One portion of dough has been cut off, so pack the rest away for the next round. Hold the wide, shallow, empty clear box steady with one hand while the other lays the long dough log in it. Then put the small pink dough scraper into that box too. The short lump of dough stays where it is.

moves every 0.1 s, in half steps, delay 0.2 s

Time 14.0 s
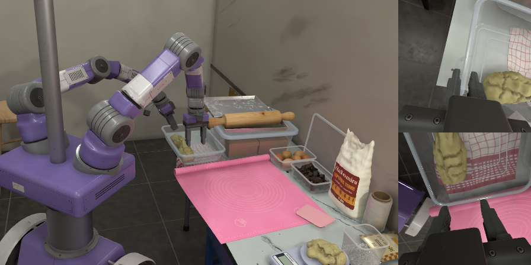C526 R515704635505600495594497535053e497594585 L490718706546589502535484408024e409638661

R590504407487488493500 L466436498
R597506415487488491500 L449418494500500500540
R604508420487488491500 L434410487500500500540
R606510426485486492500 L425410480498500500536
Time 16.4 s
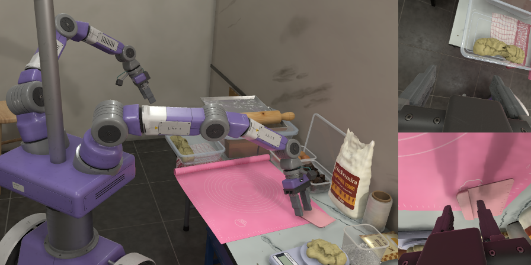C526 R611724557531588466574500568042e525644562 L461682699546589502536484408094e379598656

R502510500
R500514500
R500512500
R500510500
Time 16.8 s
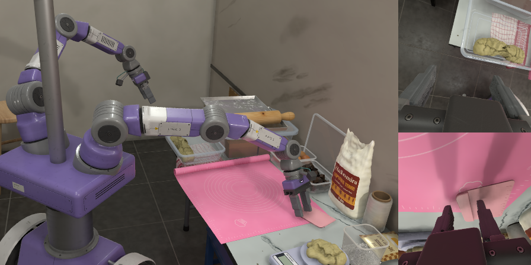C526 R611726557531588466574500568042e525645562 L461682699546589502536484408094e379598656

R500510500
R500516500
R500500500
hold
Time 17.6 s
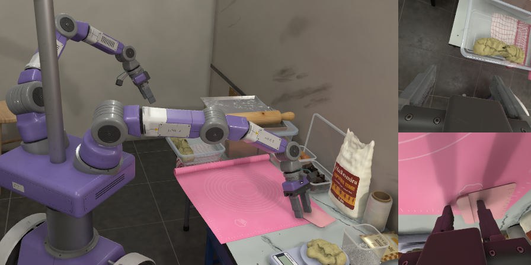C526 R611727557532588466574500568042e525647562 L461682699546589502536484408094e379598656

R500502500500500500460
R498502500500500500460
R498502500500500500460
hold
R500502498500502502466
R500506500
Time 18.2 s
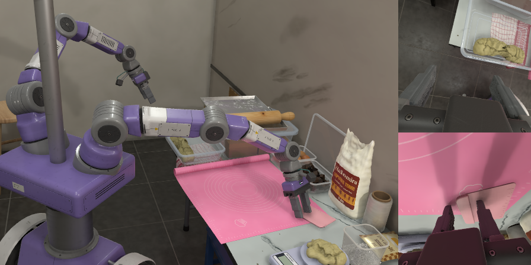C526 R611727558532588466574499568034e525646562 L461682699546589502536484408094e379598656

R500502500500500500500
hold
hold
hold
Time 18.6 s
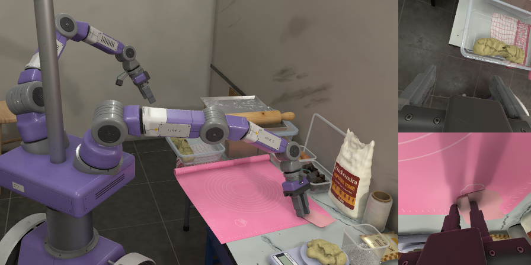C526 R611727557531588466574500567021e525647562 L460682699546589502536484408094e379598656

R492484505
R481464510
R462438518
R441424529
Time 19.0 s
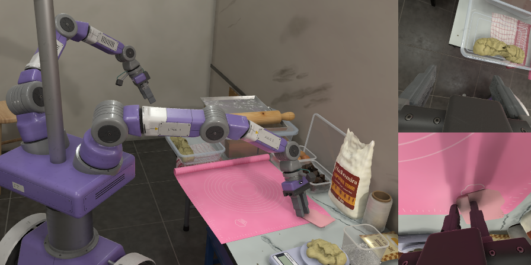C526 R610726558531589466574500567021e525644562 L461682699546589502536484408094e379598656

R418432541500506500500
R401454551500510500500
R392474556500512502500
R390488559500514502500
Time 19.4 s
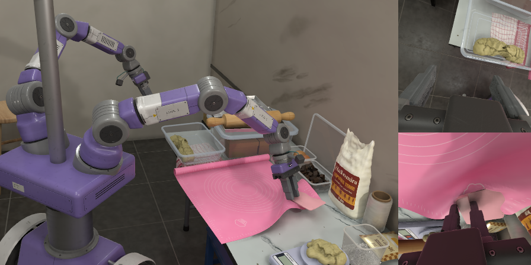C526 R598711564532588466575499566021e520618563 L460682699546589502536484408094e379598656

R390494563500514500500
R388494563500512500500
R388492563500512500500
R390492563500512500500e467472530
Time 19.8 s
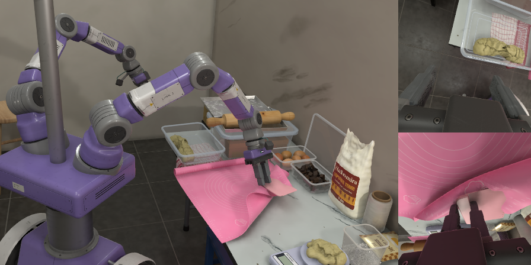C526 R574708577529588463581498559021e511603571 L461682699546589502536484408094e379598656

R390494563500514500500e469478530
R390494565500514500500e470482534
R393494570500514500500
R400494576500514500500
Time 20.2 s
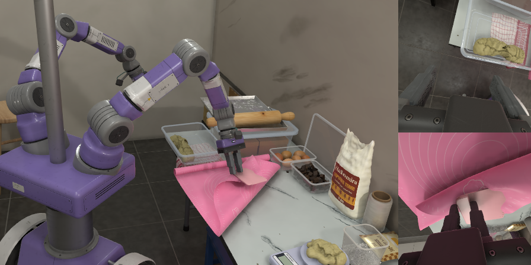C526 R549706590526588461586498551021e503596578 L461682699546589502536484408094e379598656

R409496585500510500500
R416498594500508500500
R429500604500506500500
R440502611500504500500
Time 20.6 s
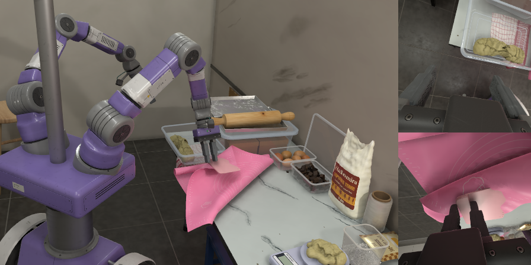C526 R527705607523588459590497543021e496594588 L461682699546589502536484408094e379598656

R449504616500504500500
R457504618502504500500
R463506617502504500500
R470512614502504500500
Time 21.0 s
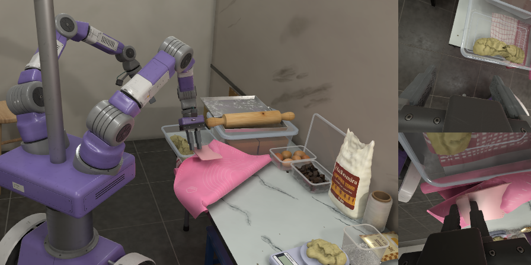C526 R513705632521588457592497539021e490602603 L461682699546589502536484408094e379598656

R495524599
R521536580
R532536555
R532528533
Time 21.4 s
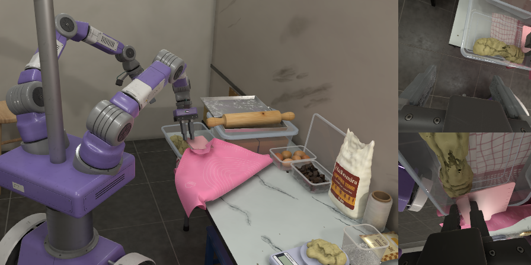C526 R507708656519588456593497536021e483619617 L460682699546589502536484408094e379598656

R522514514
R508506503
hold
R502500500
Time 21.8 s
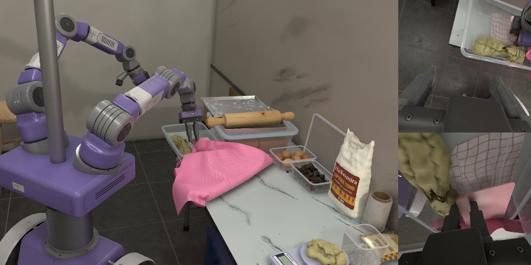C526 R512714664519588457593497536021e482634622 L461682699546589502536484408094e379598656

hold
hold
hold
hold
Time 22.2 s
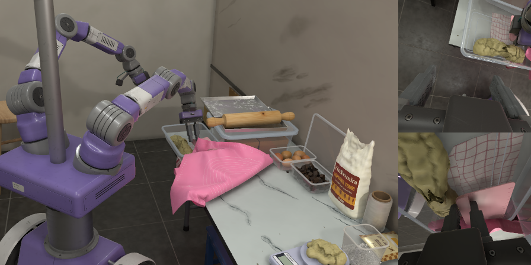C526 R513714664520588457593497536021e482634622 L461682699546589502536484408094e379598656

hold
hold
hold
hold
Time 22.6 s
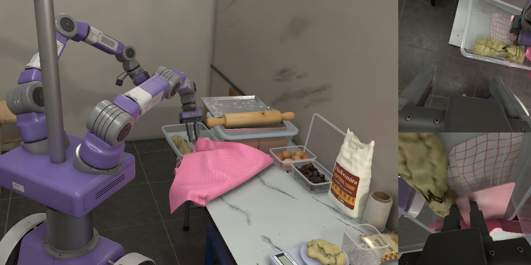C526 R513714664520588457593497536021e482634622 L461682699546589502536484408094e379598656

hold
hold
hold
hold
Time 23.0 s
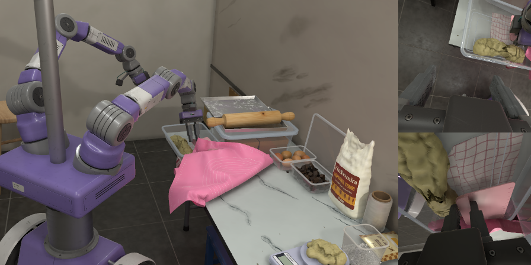C526 R513714664520588457593497536021e482634622 L461682699546589502536484408094e379598656

hold
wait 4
R491498507500500498500
R479496514
R466492524502500498500
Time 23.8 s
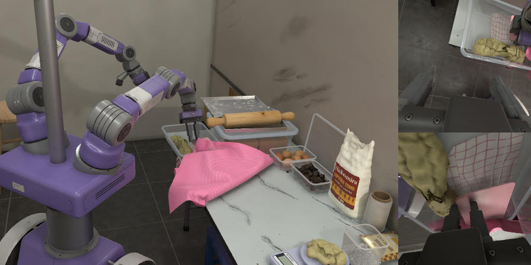C526 R513714664520588457593497536021e482634622 L461682699546589502536484408094e379598656

R459490531502500496500
R465492528
R474496519502500498500
R487496509
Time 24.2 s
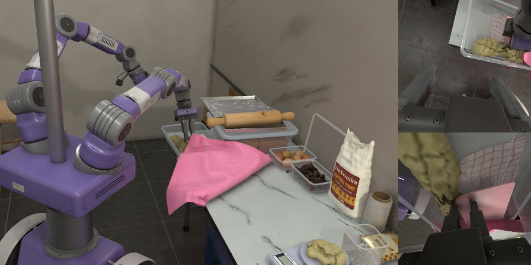C526 R506712669522588458593494536021e477636625 L461682699546589502536484408094e379598656

hold
hold
hold
hold
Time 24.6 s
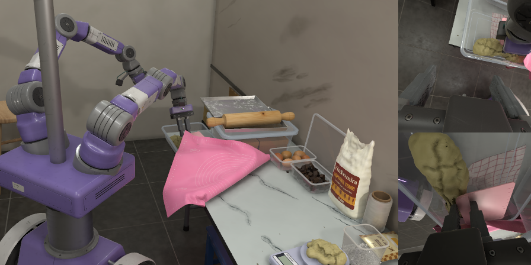C526 R503711672523588458593493536021e474637626 L460682699546589502536484408094e379598656

hold
hold
hold
hold
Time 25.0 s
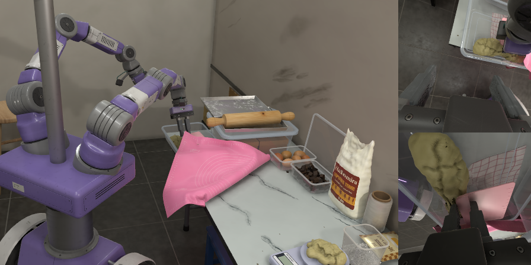C526 R503711672523588458593493536021e474637626 L461682699546589502536484408094e379598656

hold
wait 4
R500488500 L508504485495498494460
R502474498 L520510466491496487460
R502464496 L532518444483492478460
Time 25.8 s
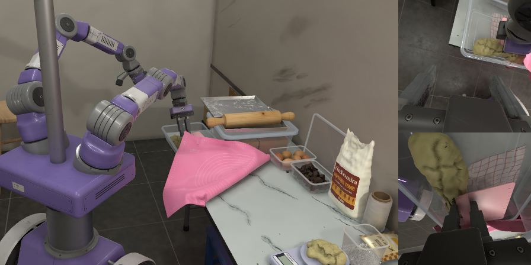C526 R503711671523588458593493536021e474637626 L461682698547588502536483408094e379598656

R501460494 L544524425477488470500
R502464496 L553528412472488465500
R502470496 L556530403470488463463
R500482498 L556530403470486461500
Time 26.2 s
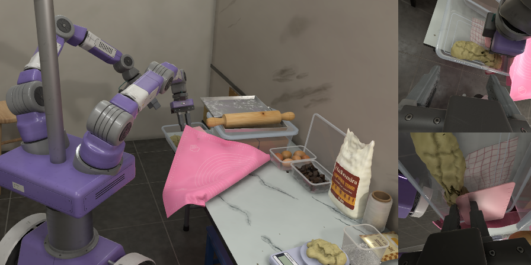C526 R503703670523588459593493536021e475630625 L469686684562578494537463415074e376601659

L556528403470486461500
L552526410470486463500
L545522420474488465500
L534514440481490472500
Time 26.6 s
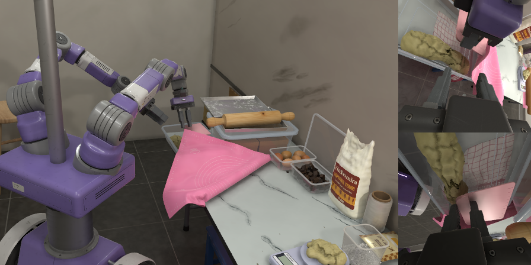C526 R503700670523588458593493536021e475627624 L481693663582555485531436430044e369618668

L522508461486494481500
L512506481
hold
hold
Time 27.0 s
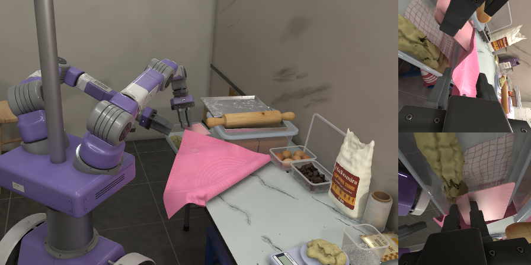C526 R503700670523588458593493536021e475627624 L488696651591538485522422441044e366644672

hold
R508510503504500504500 L500500500
R517522506509500505500
R523534508513500509500
R523540509517498508500
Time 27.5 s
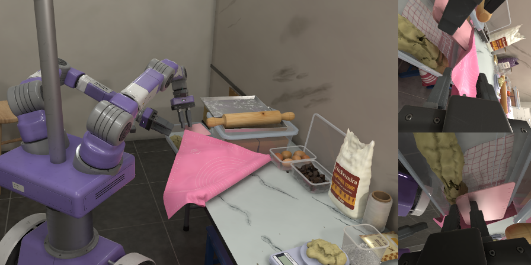C526 R504701671522589460593493536021e476628624 L488696651591537484522422441044e366645672

R523540504515500508500
R518538500511500507500
R514536496509500505500
R508530497506500503500
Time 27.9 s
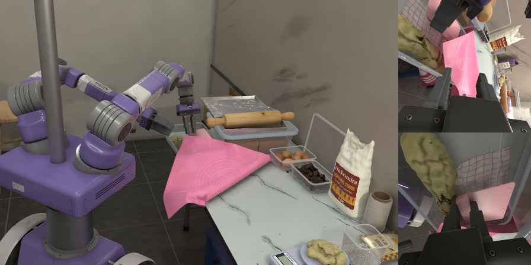C526 R509709672516594469593495535021e481629622 L488696651591538484522422441044e366645672

R504514498
R500504498
hold
hold
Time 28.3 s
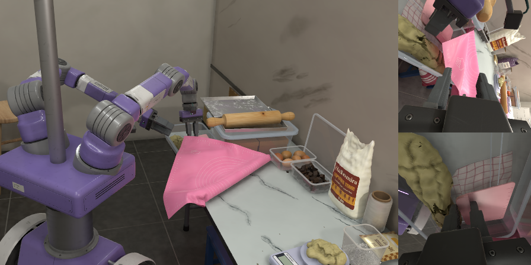C526 R511715671514596474594496535021e484630620 L488696651591538484522422441044e366645672

R505508491498500500500 L484494502
R508516483494500499500 L464486506
R509522477492500497500 L439474511
R510526479489500495500 L419466515
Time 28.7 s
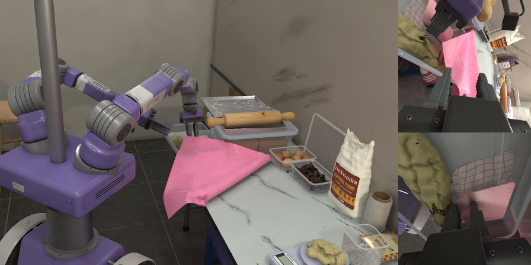C526 R512717670514595473594497535021e485630620 L485695652591538485522422441044e365645672

R506526485487500495500 L409464514
R503524492487498495500 L413466514
R502520496487498493500 L433472510
R502518498489500495510 L456480507
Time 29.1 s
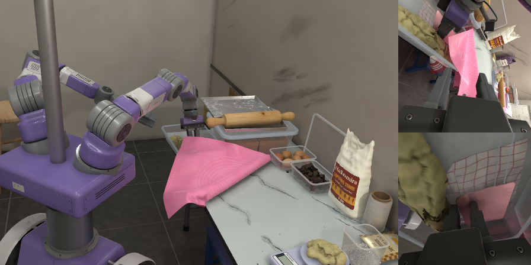C526 R513722666516592465593497536021e484636621 L468688655591538485522422441044e347638670

R502512498494500497508 L480492504
R502504500
R500502500500500500500
L500500500
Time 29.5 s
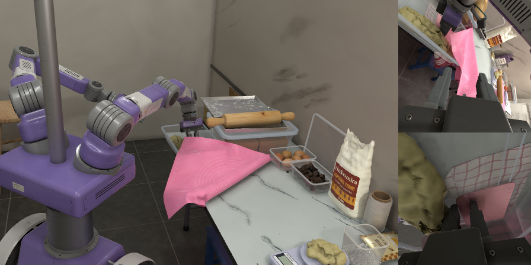C526 R514725665520589459593496536027e481644624 L459684656591538485522422441044e336634665

R500502500
hold
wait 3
R496482504 L489498511500498504540
R493460509 L475496527501496510540
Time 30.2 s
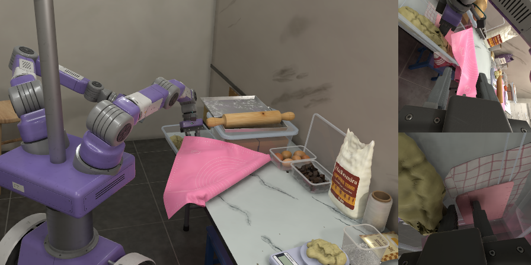C526 R514725666519589459593497536028e481645624 L459684656591538484522422441044e336634665

R487438513 L457492545500494516540
R483422514 L442490561498492522540
R471418509500502498500 L432488572501492528534
R458424503502504496500 L426486577502492532500
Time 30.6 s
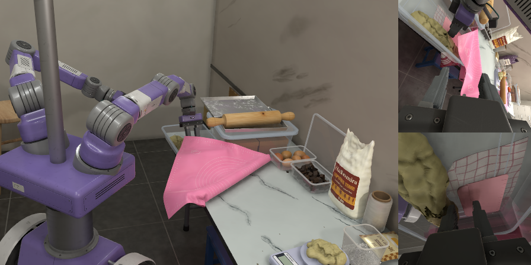C526 R512717667519589459593497536029e480640624 L454683662589544487529424442060e334625663

R438436487505508491500e492404481 L428486576499492530500
R422446472507512487517 L432486572501492528500
R423462458510516479500 L433488568501492528500
R433482443513524472500 L433488568501492526500
